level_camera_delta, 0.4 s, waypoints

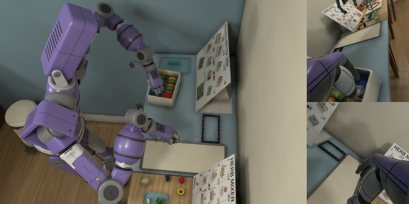R -40 1212 673, -1 100 0, 100 1 -6, 63, tips 15 8 125, 23 86 125, 6 85 126, -10 40 66. L -91 1330 1029, 0 100 0, -49 0 87, 9, tips 15 -30 124, 15 -64 126, 6 -44 75, -10 -40 66. Base. Camera 1395, -6 81 59, 100 8 0

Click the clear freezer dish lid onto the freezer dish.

R500500500500500500501t500500500i500500500r500500500 L505460504500505500500t500501500i500501500m500500500r500500500 B500500500
